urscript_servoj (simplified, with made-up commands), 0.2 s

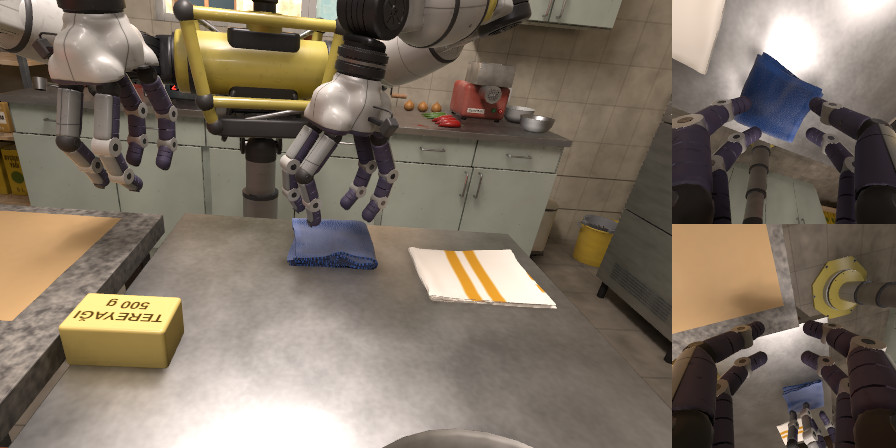R joints 111 42 -94 96 -66 98 81, 659 -280 155, -11 8 -99, -90 41 13, 63, tips 29 -44 235, 29 44 235, -29 44 235, -29 -44 234. L joints 117 19 -111 87 -60 77 -13, 714 65 95, -2 -10 -99, 29 -95 9, 95, tips 29 54 235, 29 -67 234, -29 -54 235, -29 54 235. Torso joints 538. Camera 1391 -133 388, -87 27 -42, 26 96 9
right: servoj([1.9308, 0.7257, -1.6453, 1.6755, -1.1487, 1.7077, 1.4096])
right: rq_move(176)
right: set_thumb([0.029, -0.044, 0.235])
right: set_index([0.029, 0.044, 0.235])
right: set_middle([-0.029, 0.044, 0.235])
right: set_ring([-0.029, -0.044, 0.234])
left: servoj([2.0380, 0.3387, -1.9286, 1.5177, -1.0471, 1.3436, -0.2235])
left: rq_move(135)
left: set_thumb([0.029, 0.054, 0.235])
left: set_index([0.029, -0.067, 0.234])
left: set_middle([-0.029, -0.054, 0.235])
left: set_ring([-0.029, 0.054, 0.235])
set_torso([0.538])

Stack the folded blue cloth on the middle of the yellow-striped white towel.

right: servoj([1.9323, 0.7245, -1.6451, 1.6746, -1.1474, 1.7100, 1.4103])
right: set_ring([-0.029, -0.044, 0.235])
left: servoj([2.0237, 0.3765, -1.9123, 1.5275, -1.0647, 1.3575, -0.3867])
left: rq_move(133)
left: set_index([0.029, -0.068, 0.234])
set_torso([0.537])
